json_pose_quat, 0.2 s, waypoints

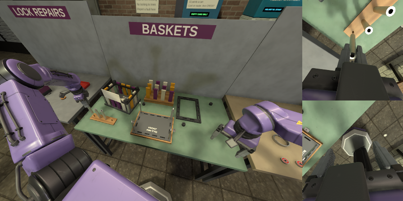R 425 -177 1054, 0 0 -100, -36 -93 0, 94. L 362 684 957, 1 0 -100, -71 -71 -1, 17. Base. Camera 123 37 1505, 63 31 -71, 45 -90 0
{"right": {"position": [0.425, -0.177, 1.054], "rotation": [0.000, -0.983, 0.182, 0.000], "gripper": 0.094}, "left": {"position": [0.362, 0.684, 0.957], "rotation": [0.002, -0.924, 0.383, -0.002], "gripper": 0.017}, "base": [0.000, 0.000, 0.000]}

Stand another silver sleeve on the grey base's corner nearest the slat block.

{"right": {"position": [0.425, -0.178, 1.054], "rotation": [0.001, -0.983, 0.181, -0.001]}, "left": {"position": [0.368, 0.674, 1.023], "rotation": [0.001, -0.924, 0.383, 0.000], "gripper": 0.000}}
